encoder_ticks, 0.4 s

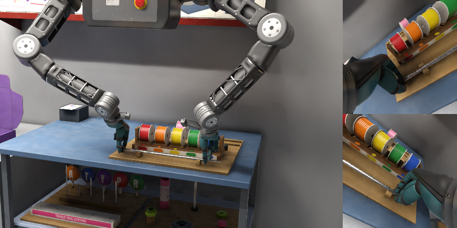R joints -43 61 -59 106 -72 -54 128, 7 -301 40, 0 0 -100, 100 1 0, 7, tips 15 34 125, 25 56 126, 6 57 126, -10 40 66. L joints -39 25 -66 98 -71 -63 100, 3 44 42, 0 0 -100, -100 -2 0, 13, tips 15 -26 125, 15 -64 126, 6 -43 74, -10 -40 66. Torso joints 593. Base. Camera -1411 -596 544, 93 29 -23, 30 -95 3
1560,2738,1373,3249,1230,1434,3499,7,15,34,125,25,56,126,6,57,126,-10,40,66,1609,2328,1300,3161,1243,1329,3188,13,15,-26,125,15,-64,126,6,-43,74,-10,-40,66,593,0,0,2048

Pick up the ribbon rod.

1544,2762,1376,3289,1240,1417,3485,0,17,51,119,22,47,123,5,52,123,-10,40,63,1595,2341,1301,3201,1246,1318,3165,0,18,-60,111,21,-30,110,6,-43,71,-10,-40,63,593,0,0,2048
